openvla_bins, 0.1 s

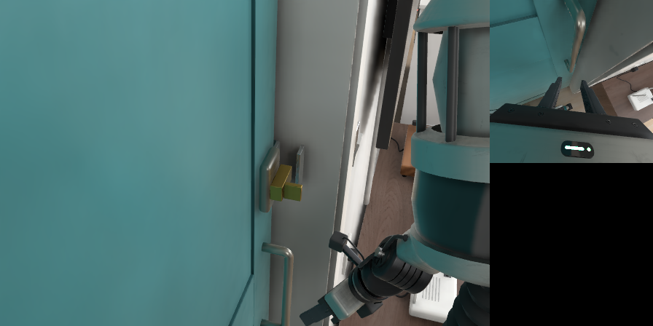R 138 279 1056, -36 46 81, 74 -39 55, 48. Camera 1813, -1 -82 -57

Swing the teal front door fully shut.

done
